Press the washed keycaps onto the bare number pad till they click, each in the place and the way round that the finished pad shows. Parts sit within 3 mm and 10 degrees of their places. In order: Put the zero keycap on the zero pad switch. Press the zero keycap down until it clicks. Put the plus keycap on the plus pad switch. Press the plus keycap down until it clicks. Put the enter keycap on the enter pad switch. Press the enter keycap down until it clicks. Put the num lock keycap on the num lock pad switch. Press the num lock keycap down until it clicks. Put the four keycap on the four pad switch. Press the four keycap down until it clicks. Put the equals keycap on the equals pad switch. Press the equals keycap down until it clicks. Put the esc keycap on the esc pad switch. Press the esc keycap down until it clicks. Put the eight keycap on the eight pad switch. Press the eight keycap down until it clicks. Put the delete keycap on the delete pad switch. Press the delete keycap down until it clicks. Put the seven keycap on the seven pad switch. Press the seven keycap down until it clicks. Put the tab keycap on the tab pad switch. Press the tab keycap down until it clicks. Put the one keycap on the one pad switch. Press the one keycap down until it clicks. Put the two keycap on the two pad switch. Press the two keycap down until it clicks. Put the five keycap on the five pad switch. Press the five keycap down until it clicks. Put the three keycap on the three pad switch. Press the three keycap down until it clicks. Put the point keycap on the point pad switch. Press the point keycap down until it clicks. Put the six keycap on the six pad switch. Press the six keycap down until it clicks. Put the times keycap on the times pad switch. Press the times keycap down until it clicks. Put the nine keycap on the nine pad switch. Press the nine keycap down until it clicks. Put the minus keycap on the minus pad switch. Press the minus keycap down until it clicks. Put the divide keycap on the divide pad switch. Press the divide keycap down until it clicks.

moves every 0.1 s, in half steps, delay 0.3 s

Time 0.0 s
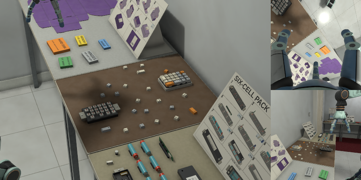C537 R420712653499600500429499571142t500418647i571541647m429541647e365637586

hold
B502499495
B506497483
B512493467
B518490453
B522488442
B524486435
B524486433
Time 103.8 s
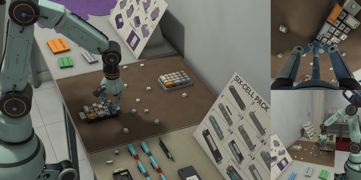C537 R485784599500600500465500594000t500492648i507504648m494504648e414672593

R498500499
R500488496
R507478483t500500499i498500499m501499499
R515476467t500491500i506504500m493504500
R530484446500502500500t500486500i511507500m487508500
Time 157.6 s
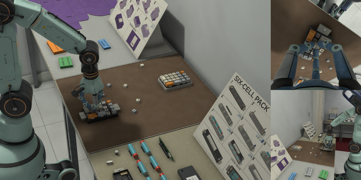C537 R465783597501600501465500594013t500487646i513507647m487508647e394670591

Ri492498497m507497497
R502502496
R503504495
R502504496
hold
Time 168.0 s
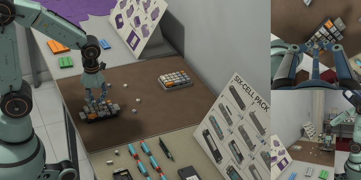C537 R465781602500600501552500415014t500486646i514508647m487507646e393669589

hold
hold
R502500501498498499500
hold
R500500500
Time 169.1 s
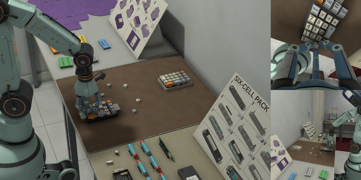C537 R460783594500600499530499405014t500486646i514508646m487507646e390670591

Rt500499500i501501500m499500500
Rt500496500i503502500m497501500
Rt500495500i504502500m497502500
Rm497502500
Ri501501500
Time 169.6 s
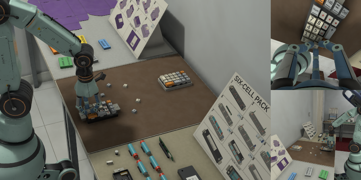C537 R460784595500600499530499405016t500485646i515508647m486508647e390670591

Rt500499500
Rm499501500
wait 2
R500496500t500504500i496498500m504497500
R502492501
R503494499t500505500i496497500m505497500
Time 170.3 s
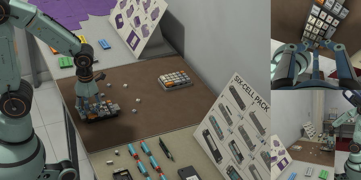C537 R460784595500600499530499405025t500480646i518510647m483510647e390670591

Rt500505500i495497500m505498500
R500500500t500504500i495497500m505498500
Rt500504500i495497500m505497500
Rt500505500i495497500m505497500
R500502500i495497499m505497499
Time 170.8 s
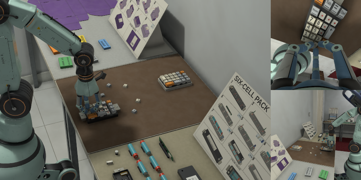C537 R461783595500600500530500405012t500486646i513507647m488507647e390670591

R500506500t500505500i495497499m505497499
R500510500t500505500i495498500
R500512500t500502499i496498498m504498498
R500514500t500504498i494497497m506497497
Rt500505498i494497497m507496497
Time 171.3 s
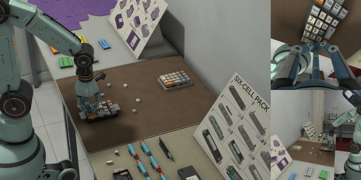C537 R461784595500600499530499405000t500492647i507504647m493504647e390670591

R499512502t500505498
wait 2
R499500502
R501488503502502501500
R516478509502506501500t500500498i498500498m502499498
R534476516500512500500t500492499i506504499m493504499
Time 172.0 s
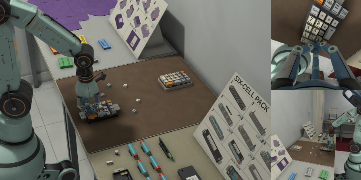C537 R461784595500600499530499405000t500492647i507503647m494503647e391670591

R556486531500522500500t500487499i512507499m488507499
R577496542500530500500t500488500m488507500
R597500553501534498500
R607500558501538498500
R611500560501542498500
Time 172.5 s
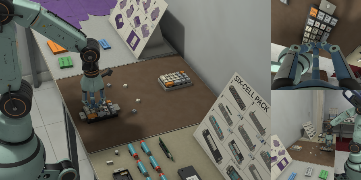C537 R468780599500600500520500402010t500486646i511506646m489506646e396670591

R610502558501542498500i501501500
R599506552501536498500
R581510544502530496500
R558514532502522496500
R537512520501514498500
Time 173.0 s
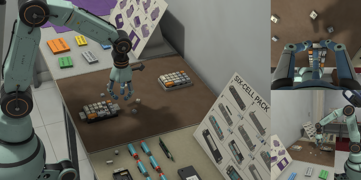C537 R496780614499600499484499401027t500478646i519511646m481511647e423675596

R519506508
hold
R498500499
hold
hold
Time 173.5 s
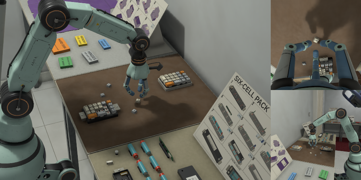C537 R510783622499600500467499406028t500478646i519511646m481511647e436681600

hold
R501512498
R501524498
R500532500
R500532500
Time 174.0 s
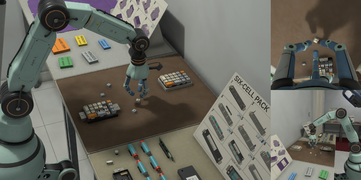C537 R510783622500600500467500406028t500478646i519511646m481511647e436680600

R500526500
R500520500m501500500
R500512500t500503499i496498499m505497498
R500506500500498500500t500504500i497498500m505498500
Ri497498500m504498500
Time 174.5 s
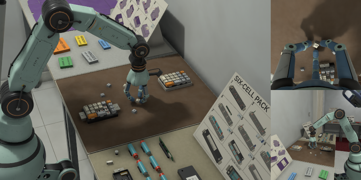C537 R510791622500600500467500406028t500478646i519511646m481511647e439682601

Rt500503501i497498501m503498501
Rt500504500i497498500m504498500
Rt500504500i496498500m504498500
Rt500505500i500500499m501500500
Rt500501500i499500500m501500500
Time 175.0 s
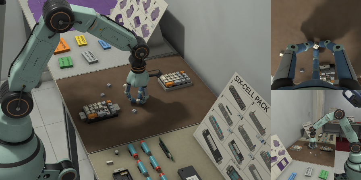C537 R510792622500600500468500405019t500483647i516509647m486508647e440683601

Rt500503498i495497497m505497497
Rt500503498i492496497m507496497
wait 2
R502490501
R500476500
R491460495500490500500m507497497
R484452491500476500500
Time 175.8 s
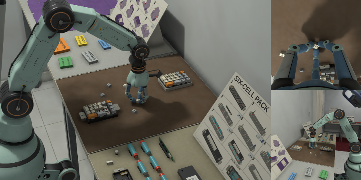C537 R510792622500600500468500405014t500486646i514508646m487507647e440683601

R474458486500458500500
R464470478500442500500
R455482473499430502500
R449494472499422502500
R448500470499418502500
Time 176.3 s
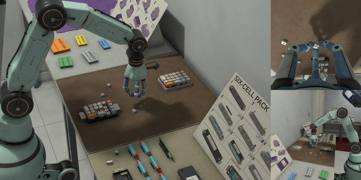C537 R507782620500600500486500401014t500486646i514508646m487507647e433679599

R450500471499416502500
R449500472499416502500
R448500470499418502500
R446500469499418502500
R448500470499416502500
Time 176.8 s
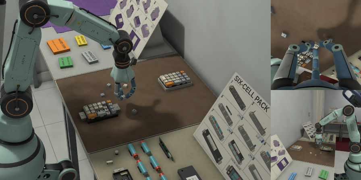C537 R493780612500600500556500417014t500486646i514508646m487507647e420673595

R450500471499416502500
R449502472499418502500
R454506475499428502500
R464512478499442502500m507498497
R475514484499458502500
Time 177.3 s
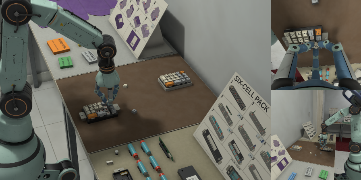C537 R479780603500600500599500483014t500486646i514508646m487507647e406670592

R482514490499472502500
R491508495498486499500
hold
hold
hold
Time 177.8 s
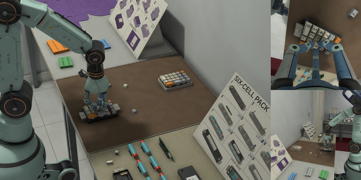C537 R470783598500600500595500532014t500486646i514507646m487507647e399670592

R499502502
R499504502
R500504500
R500504500i495499498m506498498
Rt500501499i498500499m502499499
Rt500499500i501501500m499501500
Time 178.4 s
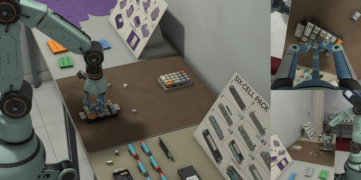C537 R470784598500600500594500533014t500486646i514507646m487507647e399670591

Rt500496500i503501500m497502500
Rt500495500i504502500m496502500
hold
Ri501501500m497502500
hold
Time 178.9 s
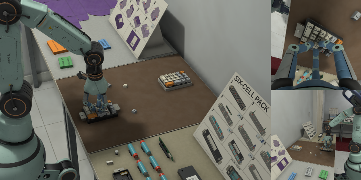C537 R470784598500600500594500533017t500484646i516509647m486508647e399670591

Rt500499501m499501500
hold
Rt500499500
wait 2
R499496502t500505500i495498500m505497500
R501492503t500504500
Rt500504500i495498500m505497499
R500498500t500505500i495497500m506497499
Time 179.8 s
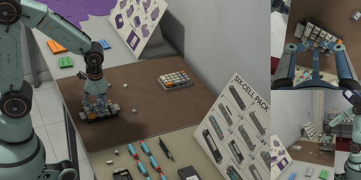C537 R469784598500600500594500533025t500479646i518510647m482510647e399670591

Ri496497500m505497500
Rt500504500i495497500m504498500
Rt500505500i495497500m504498500
R500502500i495497500m505497500
R500506500t500505500i495497500
